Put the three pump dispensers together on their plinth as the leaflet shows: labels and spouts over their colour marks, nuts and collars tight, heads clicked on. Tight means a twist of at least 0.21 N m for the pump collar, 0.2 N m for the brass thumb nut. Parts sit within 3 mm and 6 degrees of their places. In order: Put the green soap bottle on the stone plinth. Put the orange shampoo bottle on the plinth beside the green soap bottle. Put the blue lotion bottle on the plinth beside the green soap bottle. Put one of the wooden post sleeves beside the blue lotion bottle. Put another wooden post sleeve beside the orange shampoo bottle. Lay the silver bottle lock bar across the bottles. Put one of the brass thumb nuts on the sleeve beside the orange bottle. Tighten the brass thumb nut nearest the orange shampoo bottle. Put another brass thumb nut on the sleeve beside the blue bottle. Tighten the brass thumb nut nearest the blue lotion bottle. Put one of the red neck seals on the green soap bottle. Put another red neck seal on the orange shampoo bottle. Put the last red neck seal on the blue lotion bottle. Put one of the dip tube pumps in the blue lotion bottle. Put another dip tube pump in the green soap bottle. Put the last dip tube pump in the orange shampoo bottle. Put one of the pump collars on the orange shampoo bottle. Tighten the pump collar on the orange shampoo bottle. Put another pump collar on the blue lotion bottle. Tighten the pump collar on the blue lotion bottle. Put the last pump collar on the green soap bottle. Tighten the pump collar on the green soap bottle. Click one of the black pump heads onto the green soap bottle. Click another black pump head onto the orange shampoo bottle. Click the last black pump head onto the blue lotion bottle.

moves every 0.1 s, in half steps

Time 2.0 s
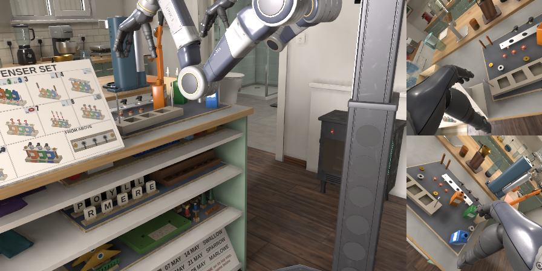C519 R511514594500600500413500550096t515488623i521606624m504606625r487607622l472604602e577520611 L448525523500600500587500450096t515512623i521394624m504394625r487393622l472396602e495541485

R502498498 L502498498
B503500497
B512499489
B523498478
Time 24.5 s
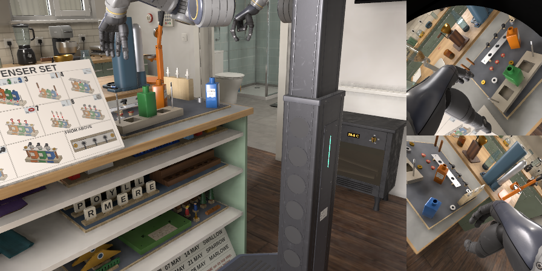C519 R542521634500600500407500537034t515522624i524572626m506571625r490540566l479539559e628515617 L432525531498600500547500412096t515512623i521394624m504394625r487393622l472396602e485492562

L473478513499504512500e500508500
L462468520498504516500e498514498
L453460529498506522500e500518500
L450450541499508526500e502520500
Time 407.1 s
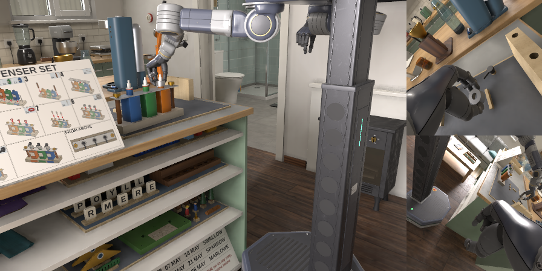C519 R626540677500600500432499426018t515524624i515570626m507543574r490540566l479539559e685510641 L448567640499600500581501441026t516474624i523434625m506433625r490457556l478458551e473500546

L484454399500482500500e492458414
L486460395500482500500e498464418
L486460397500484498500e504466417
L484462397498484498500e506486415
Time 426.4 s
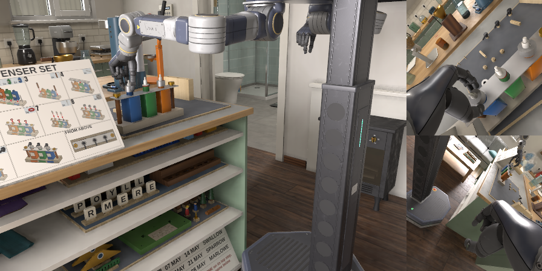C519 R626540677500600500432500426018t515524624i515570626m507543574r490540566l479539559e685509642 L433554546500600500559500419035t515478624i524428625m506428625r490458557l478459552e501508469

L502498498502422500500t500501500r500502507l501501506e500470500
L502498498502418502500
L502500498500412502500r500501504l500501504
Re498502500 L500500498500406500500l500500502e448554543
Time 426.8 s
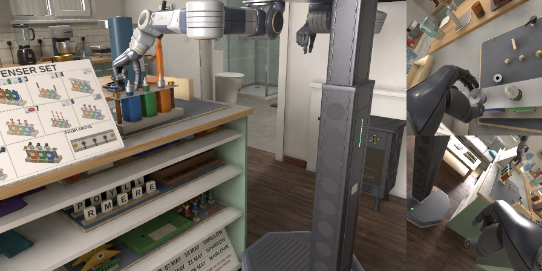C519 R626540677500600500432500426018t515524624i515570626m507543574r490540566l479539559e685509641 L433554546500600500597500476036t515479624i524427625m506428625r490460565l479461558e499501471

L500498500500400500500r500500501l500500501
L500500498500396498500t500496500i500504500m500504500
L500496498498394500500e430488585
L502498498498414500500t500496500i500504500e445476574
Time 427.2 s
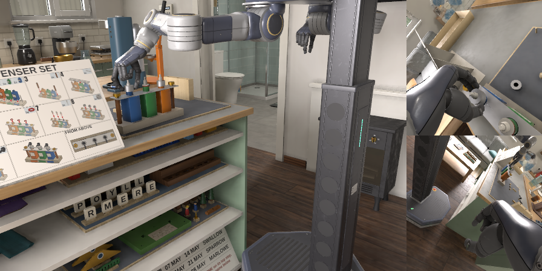C519 R626540677500600500432500426018t515524624i515570626m507543574r490540566l479539559e685508641 L432554546500600501587500549032t515477624i524430625m506431625r490460566l479461560e485508485

L504500498498454500500t500501500e474470539
Lt500492498i500503499m500503499l500500499
L502498496t502479494i499509498m499509497r500500498l500500497
L500500498500518498500t503467488i498515495m499515494r500500497l501500497
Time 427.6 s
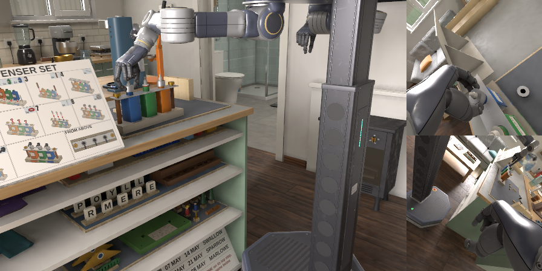C519 R626540677500600500432500426018t515524624i515570626m507543574r490540566l479539559e685508641 L433554546499600500575501566026t515474624i524432625m506433624r490460565l478461558e482504490

L500500500500556498500i498516495e528496459
L502500498500586498500t503471489r500500497l501499498
L502500496500596500500t502473490i498514496m500513495r500500497l500500498
L502500498502598500500t502475492i498513497m500512496l500500498
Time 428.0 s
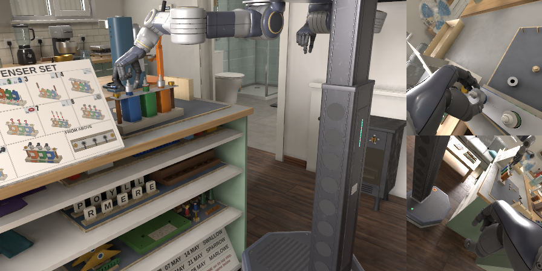C519 R626540677500600500432500426018t515524624i515570626m507543574r490540566l479539559e685508641 L433554546500600499598500517024t516472623i524433625m506434624r491460562l479460555e491505478

L502500500502596500500t501478493i498512497m500511496r500500497l500500498
L500500500502592500500t500482495i499509498m500508498l500499498
L500500498502588500500t500485496i499507498m500506498r500499497l500499498
L500500498502586500500t500487497i499506499l500499498
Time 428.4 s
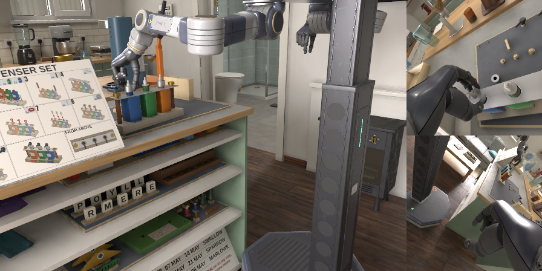C519 R626540677500600500432500426018t515524624i515570626m507543574r490540566l479539559e685508641 L433554546500600499587499451025t516473624i524433625m506434625r491460559l479460553e501511469

L502500498502588500500t499489497m501505498
L502500498502588500500t499488497r499499499l500499499e485530515
L500500500502592500500l500499499
L502500500502596500500t499487497i499507498r499499499
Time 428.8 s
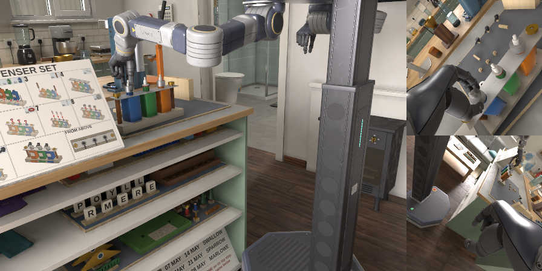C519 R626540677500600500432500426018t515524624i515570626m507543574r490540566l479539559e685508641 L433554546500600500538500408026t516474624i524433625m506433625r490459557l478458551e498518473

L502500500500598500500e445502554
L502500500500598500500e441482560
L502500500500598500500t500486496r500498499e436468570
L502500498500594500500m500506498
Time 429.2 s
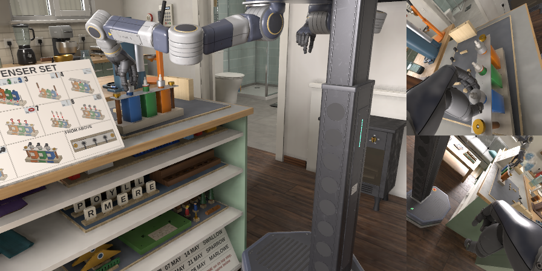C519 R626540677500600500432500426018t515524624i515570626m507543574r490540566l479539559e685508641 L433554546500600500467501406026t515474624i524433625m506433624r490458556l478458551e485515485

L502498498500564500500
L502498500498526500500t500485496i499507498
L502500498498506500500t500484496i499508498m500507498
hold
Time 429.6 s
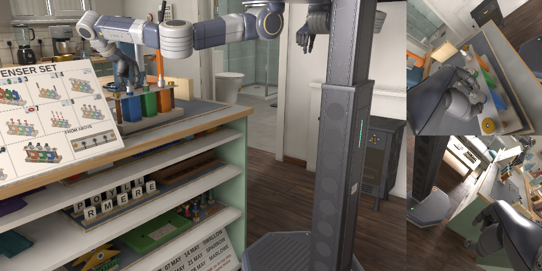C519 R626540677500600500432500426018t515524624i515570626m507543574r490540566l479539559e685508641 L433554546501600500441501419025t515473624i524433625m506433625r490457556l478458551e480513493

hold
hold
Lt500487497i499506498m500506498
L502500498500492502500t500495499i499503499m500503499
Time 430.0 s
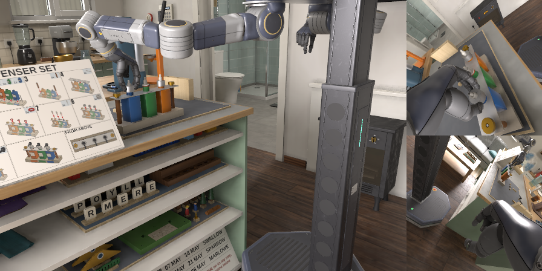C519 R626540677500600500432500426018t515524624i515570626m507543574r490540566l479539559e685508641 L433554546501600500441501419025t515473624i524433625m507433625r490457556l478458551e480513493

L502500498500456502500t500501500i500499500m500499500e526506457
L502500498500416500500t500502500i500498500m500498500
L502500496500398500500t501502500i500496500m500497500e565516419
L502498498500394500500t501503500i500496500m500496500
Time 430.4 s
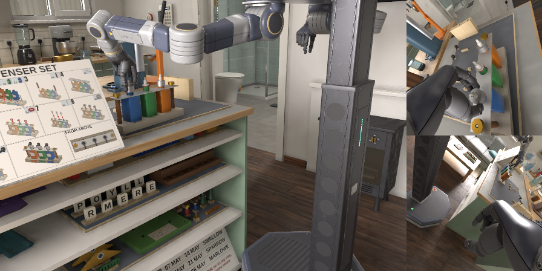C519 R626540677500600500432500426018t515524624i515570626m507543574r490540566l479539559e685508641 L433554546500600500489500401030t514476624i524431625m507431625r490457556l478458551e490516480

L502498500500396500500e562494438
L502498500502400502500r500502502l500501502
L502498500502408502500m500499500r500501504l500501503
L502498500500416502500t500501500i500499500r500502507l501502506e526456475
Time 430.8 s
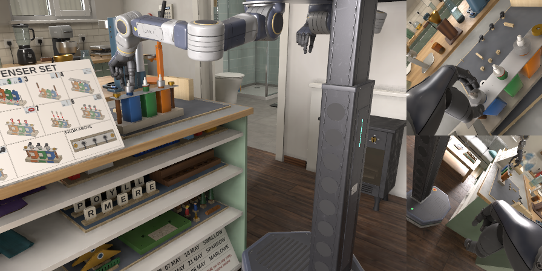C519 R626540677500600500432500426018t515524624i515570626m507543574r490540566l479539559e685508641 L433554546500600500559500419036t515478624i524428625m507428625r490458558l478459552e501513469

Re500502500 L502500500500418502500l500501504e507460491
L502500498500418500500m500499500r500500504
L502498498502418500500r500500502l500500502
L500496498500412500500r500500502
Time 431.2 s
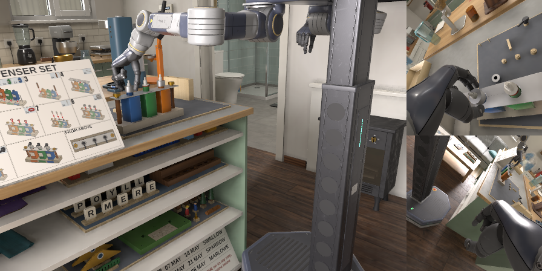C519 R626540677500600500432500426018t515524624i515570626m507543574r490540566l479539559e685509642 L433554546500600500595500468037t515479624i524427625m507427625r490459563l478460557e500505470

L500498500500404500500
L500500500500398500500r500500502l501500501
L500500498498396500500r500501501e429488579
Re498502502 L502498498498394500500t500496500i500504500m500504500r500501501l501501502
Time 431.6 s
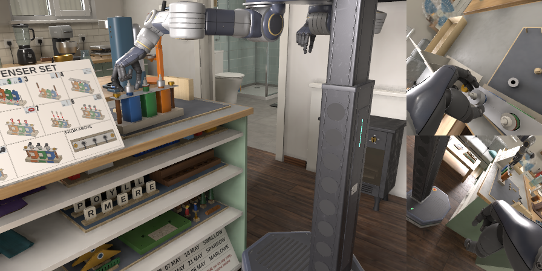C519 R626540677500600500432500426018t515524624i515570626m507543574r490540566l479539559e685508641 L433554546500600500592500540037t515479624i524427625m507427625r490459565l479460558e487501483

L504500498498394500500e442478590
L504502500500416498500t500496500i500504500m500504500e461458576
L502496500500458500500t500496500i500504500m500504500
Lt500496500i499501500m500502500e495482515
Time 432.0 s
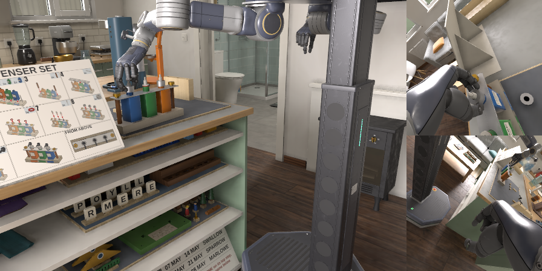C519 R626540678500600500432500426018t515524624i515570626m507543574r490540566l479539559e685509641 L433554546499600500555500584029t515475624i524432625m507431625r490460566l479461560e479496497

Lt502483495i499507498m499508497r500499498l500500498
L500500496500524498500t503471490i498512496m499513494r500500497
L500500498500566498500t503473490l501500497
L502500498500598500500t502475492i498512497m500514495r500500497l501499497
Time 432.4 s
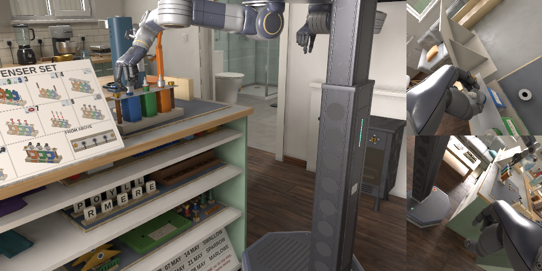C519 R626540678500600500432500426018t515524624i515570626m507543574r490540566l479539559e685509641 L433554546500600500572500569025t516472624i523434624m506432624r490460564l479461558e481494492

L502500496500608500500t501476492i499512497m500513496r500500497
L502500496500606500500t500477492i499511497r500500497l500500498e568514415
L502500498502602500500t499479493i499510497m499511496r500500497l500500498
L500500498502598500500t499484495i499507498m499508497l500500498e559520444
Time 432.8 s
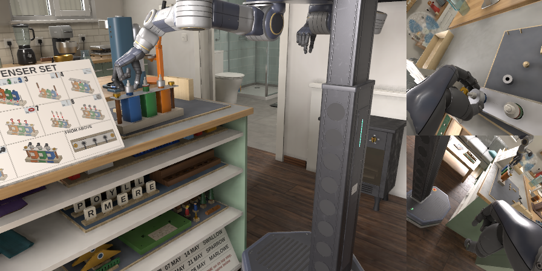C519 R626540677500600500432500426018t515524624i515570626m507543574r490540566l479539559e685509641 L433554546501600500600499498025t516473624i524434625m506432625r490460560l479461555e495497475

L500500500502588500500t498486496i499506499m500507498r500499497l500499498
L500500498502580502500t499487496i499505499m500507498l500499498
L500500498502578502500l500499498
L500500498502578500500t498487497r500499498
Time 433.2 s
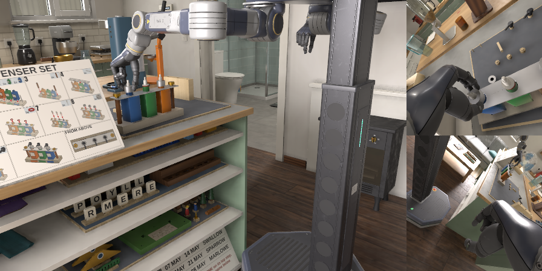C519 R626540677500600500432500426018t515524624i515570626m507543574r490540566l479539559e685509642 L433554546500600500580500440026t516473624i523434625m506432625r490459558l479459552e502504468

L500500498502578500500t499485496i500506498m500508497l500499499e491564509
L500500498500586500500t499484495i500507498r499499499e473576529
L500502498500596500500r499498499
L502502500500604498500t498483495
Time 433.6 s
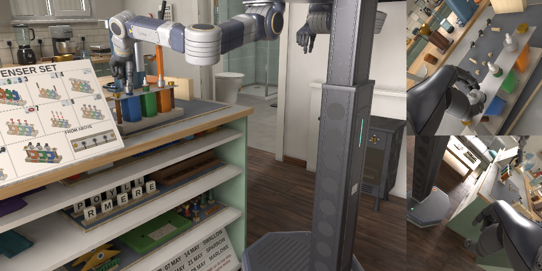C519 R626540677500600500432500426018t515524624i515570626m507543574r490540566l479539559e685509642 L433554546500600500528500404025t516473624i524434625m506433625r490458556l478458551e497517473

L502500500500608498500t498482495m500508497e432496569
L502500500502580500500m500509497
L500498500502536500500t499482495
Lt500481495
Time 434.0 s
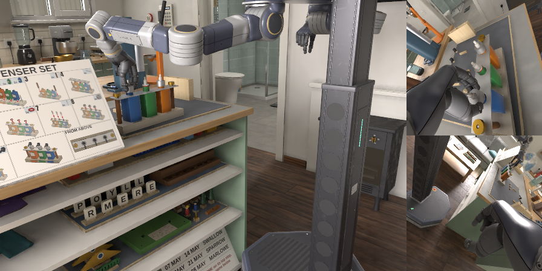C519 R626540678500600500432500426018t515524624i515570626m507543574r490540566l479539559e685509642 L433554546500600501473501404025t515473624i524434625m507432625r490457556l478458551e487517484

L502498500498502500500
L502500500t500483495
Lt500492498i499503499m500505498
Lt500501500i500499500m500499500
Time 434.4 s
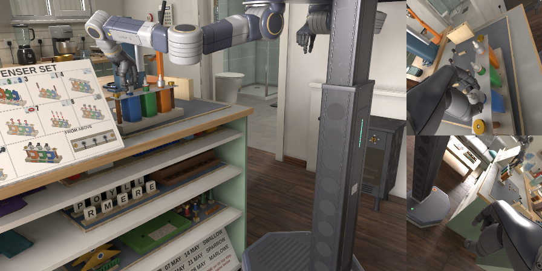C519 R626540677500600500432500426018t515524624i515570626m507543574r490540566l479539559e685509641 L433554546500600500472500404026t515473624i524434625m507432625r490457556l478458551e487516484

L502500498500472500500t500502500i500498500m500498500
L502500498500428500500t500502500i500497500m500497500e543504450
L502500498500402500500t500502500i500496500m500497500
L502498496500396500500t500502500m500497500
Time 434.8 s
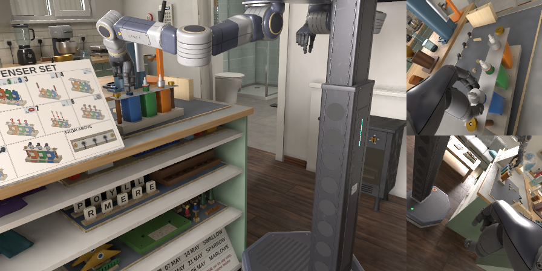C519 R626540677500600500432500426018t515524624i515570626m507543574r490540566l479539559e685509641 L433555546500600499506499400031t515476624i524431625m507430625r490457556l478458551e495517475

L502496498502402502500i500499500e548476455
L502498500500410502500i500499500r500502504l501502502
L502500502500416500500t500501500r500501503l501503503e515468485
L502498500502418500500t500501500i500498501m499500500r500502507l500502505
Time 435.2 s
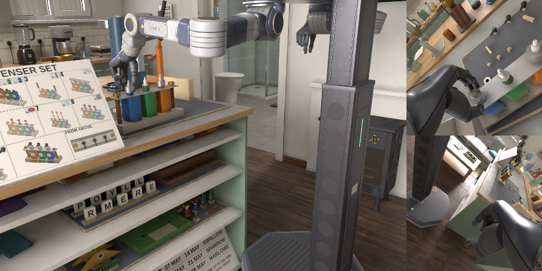C519 R626540677500600500432500426018t515524624i515570626m507543574r490540566l479539559e685509642 L433555546500600499575499434035t515478624i524429625m507427625r490458558l479460553e501511469

L502498498502418500500
L502498498500414500500t500501500r500500504l500500502
L500498500500408502500r500500502l501500502
L500498498500404502500r500500502
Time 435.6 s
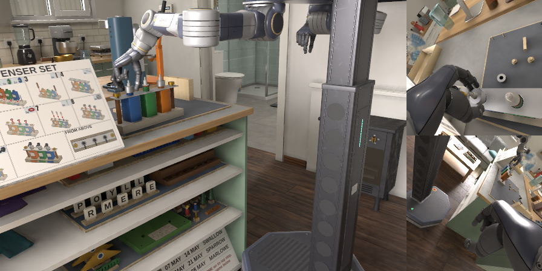C519 R626540677500600500432500426018t515524624i515570626m507543574r490540566l479539559e685509642 L433554546500600500599500484036t515479624i524427626m506427625r490459563l478461556e496506473

L500498498500398500500e432480571
L500498498498394498500t500496500i500506500m500505500r500501502l500500502
L500498498498392498500e433486595
L504500500498402500500t500496500i500506500m500505500e448468587
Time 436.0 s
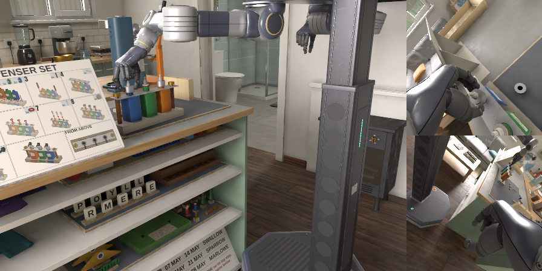C519 R626540677500600500432500426018t515524624i515570626m507543574r490540566l479539559e685509642 L432554546500600501576500565031t514477624i524432626m506431625r490460566l478461559e482503489

L504498498498440500500t501499500i499501500m501500500e473462553
Lt501491498i499505498m500503498r500499499l501500499e492472521
Lt502481495i498509497m500508497r500500497l501500497
L502500498500510498500t503475492i498512496m499511496
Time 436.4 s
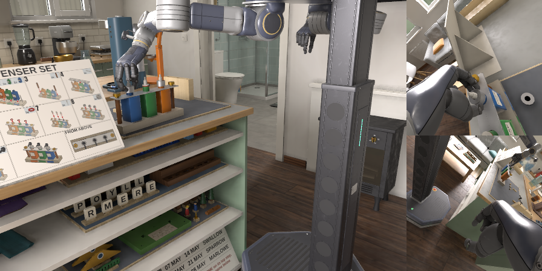C519 R626540677500600500432500426018t515524624i515570626m507543574r490540566l479539559e685509641 L433554546499600500557501582026t514474624i524434625m506432624r490460565l479461558e479497496

L500500500500548498500r500500497
L500500500502588500500t503476492i499513496m499511496r500500497l501499498
L502500498502606500500t502477493l501499498
L502500496502606500500t501479494m500510497r500500497l500499498
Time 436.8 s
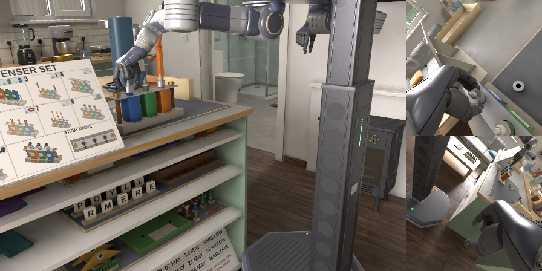C519 R626540678500600500432500426018t515524624i515570626m507543574r490540566l479539559e685509641 L433554546500600500591500541024t516473624i524434625m505434624r490460561l479460555e487498483

L502500498500602500500t500480494i498512497m501509497r500500497l500500498e567512425
L502500500500598500500t500483495i498510498m501507498l500500498
L500500500502590500500t499484496i498508498m500506498r500499497l500499498
Re500502500 L500500498504584500500t499486496i499508498e537530468
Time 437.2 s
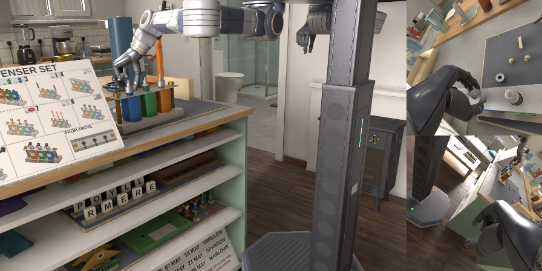C519 R626540677500600500432500426018t515524624i515570626m507543574r490540566l479539559e685509642 L433554546500600499595499470025t515474624i524434625m506434625r490460558l479460553e499502470

L500500498502582500500t499487497i499507498m500505499l500499499
L500500498502580500500t499488497i499506498m500504499r500499499l500499499
L500500498502580500500
L500500498502584500500t499489498r500499499e476564524
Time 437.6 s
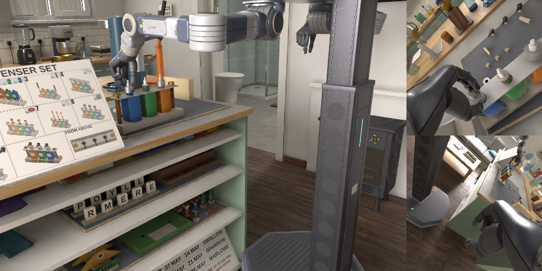C519 R626540677500600500432500426018t515524624i515570626m507543574r490540566l479539559e685509642 L433554546500600500561500421026t514474624i524434625m506433625r490459557l478458551e501510469

L502500498502594500500t500488497r499499499
L502500498500602500500t500486496m500505498
L502502500500606500500r500499499
L502500500500592500500i499507498e440488564
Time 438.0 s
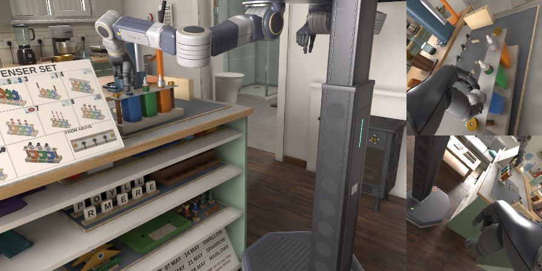C519 R626540677500600500432500426018t515524624i515570626m507543574r490540566l479539559e685509642 L433555546500600500492500400025t514474624i524434625m506433625r490458556l478458551e490518480

L502498500500550500500t500485496i499508498m500506498
L502498498500516500500t500483496i499509498m500507498
hold
hold
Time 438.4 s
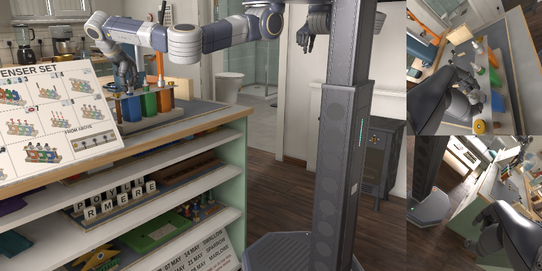C519 R626540677500600500432500426018t515524624i515570626m507543574r490540566l479539559e685509641 L433554546500600501470501405025t514474624i524434625m506433625r490457556l478458551e486516484

Lt500485496
Lt500491498i499505499m500505499
Lt500498500i500501500m500501500
L502500500498484500500t500501500i500499500m500499500
L502500498498444500500t500502500i500497500m500497500
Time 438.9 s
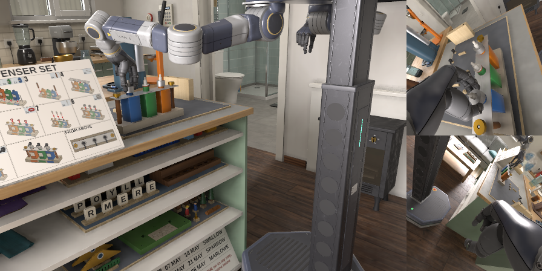C519 R626540677500600500432500426018t515524624i515570626m507543574r490540566l479539559e685509642 L433554546500600500474500403028t514475624i524433626m506432625r490457556l478458551e487516483

L502500496500412500500t500503500i500496500m500496500e555506440
L502500496500402500500t500503500i500496500m500496500
L502498498500402502500m500498500e552482451
L502498500502408502500t501501500i500498500m500499500r500502502l500501501
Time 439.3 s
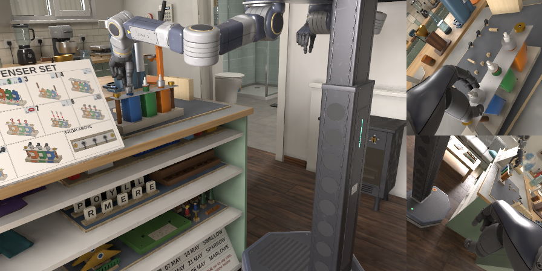C519 R626540677500600500432500426018t515524624i515570626m507543574r490540566l479539559e685509641 L433555545500600499542499409035t514478624i524429626m506428625r490457556l478458551e499516471

L502498502502414500500t501501500r500502506l501502505
L502500500500416500500m500499500r500501505l500501504e507492493
L502500498500414500500r500501503l500501503e493508507
L500498498500408502500r500500505l501502503
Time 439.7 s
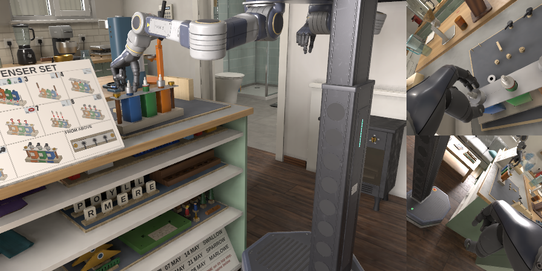C519 R626540677500600500432500426018t515524624i515570626m507543574r490540566l479539559e685509642 L433555546500600500584500445036t515479624i524428626m506427625r490459561l478460555e501513469

L500498498500406500500l501502503
L500498498500402500500e443478550
L500500498498400500500r500500502
L502500498498398500500t500495500i500506500m500505500l500499502e431486577
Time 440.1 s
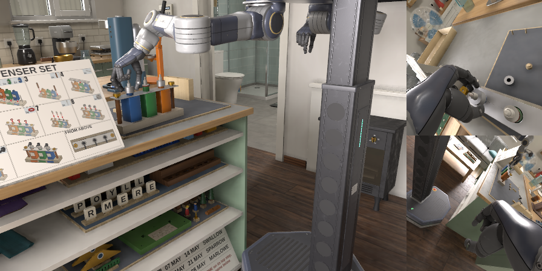C519 R626540677500600500432500426018t515524624i515570626m507543574r490540566l479539559e685509642 L433555546500600500597500522037t515479624i524428626m506427625r490459565l479462558e490510479

L502500498500398500500e434484587
L502498498498420500500t500495500m500505500
L504498498498460498500t500499500m500501500e476490539
Lt502490498i499505499m500504499r500500499l500500499
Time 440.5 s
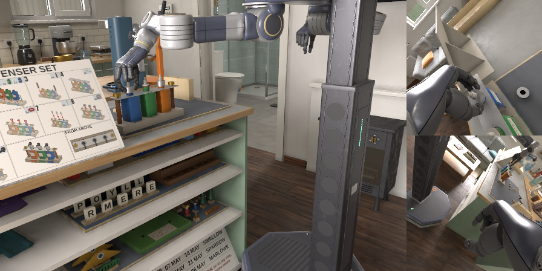C519 R626540678500600500432500426018t515524624i515570626m507543574r490540566l479539559e685510642 L433555546499600500571500570029t514476625i524433626m506431626r490460566l479461560e481507491

Lt503482495i498509497m500508497r500500497l500500497
L502498498500522498500t503479494i498510497m500510496l501500497
L500500498500560500500t502481495i499511497r500500497
L500500498500588500500t501483495i499510497m500509497r500500497l501499497e551498429
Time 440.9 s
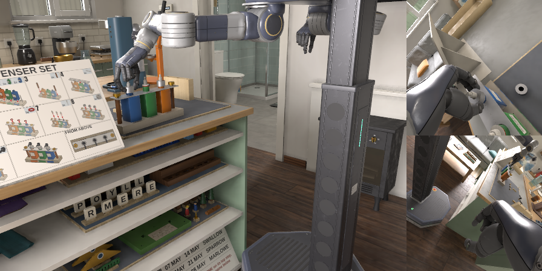C519 R626540677500600500432500426018t515524624i515570626m507543574r490540566l479539559e685510642 L433555546500600500579500561025t516473624i524434625m506433625r491460563l479461557e484507487

L502498498500596500500t500484496m500508498
L502500498502598500500t500485496i498508498m500507498r500500497e566510429
L502500498502598500500r499500497l500500498
L502498500500594500500t500487496i499507498m500506498l500500498
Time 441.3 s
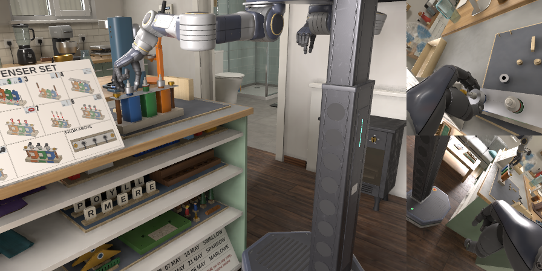C519 R626540677500600500432500426018t515524624i515570626m507543574r490540566l479539559e685510642 L433555546500600500600500494025t516474624i524434625m506433625r491460560l479460554e497509472

L500500500502590500500t500488497m500505498r500499497l500500498e538524472
L500498498502576502500t500489497i499506498r500499498l500499498
L500498498502544502500i499506499
Lt499487497r500499499
